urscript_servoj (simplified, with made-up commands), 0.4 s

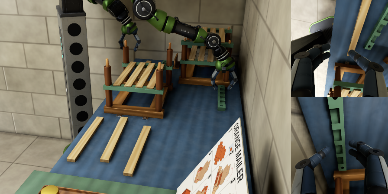R joints 22 11 59 -10 -32 -165, 533 -411 65, 0 0 -100, -87 50 0, 44, tips 0 -31 145, 12 30 147, -12 30 146. L joints -68 -36 116 -34 -55 -122, 199 60 153, 0 0 -100, 91 -41 0, 43, tips 0 31 145, 12 -30 146, -12 -30 146. Torso joints 816. Base. Camera -268 -1667 688, 28 86 -43, 95 -31 0
right: servoj([0.3773, 0.1968, 1.0372, -0.1772, -0.5502, -2.8818])
right: rq_move(166)
right: set_thumb([0.000, -0.031, 0.145])
right: set_index([0.012, 0.030, 0.147])
right: set_middle([-0.012, 0.030, 0.146])
left: servoj([-1.1942, -0.6217, 2.0225, -0.5891, -0.9519, -2.1304])
left: rq_move(168)
left: set_thumb([0.000, 0.031, 0.145])
left: set_index([0.012, -0.030, 0.146])
left: set_middle([-0.012, -0.030, 0.146])
set_torso([0.816])
set_base([0.000, 0.000, 0.0000])

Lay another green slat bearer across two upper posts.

right: servoj([0.3793, 0.2069, 0.9988, -0.1738, -0.5174, -2.8818])
right: rq_move(167)
right: set_thumb([0.000, -0.030, 0.145])
right: set_index([0.012, 0.028, 0.146])
right: set_middle([-0.012, 0.029, 0.147])
left: servoj([-1.1924, -0.6213, 2.0220, -0.5878, -0.9509, -2.1323])
left: set_index([0.012, -0.029, 0.146])
set_base([0.000, 0.000, 0.0002])
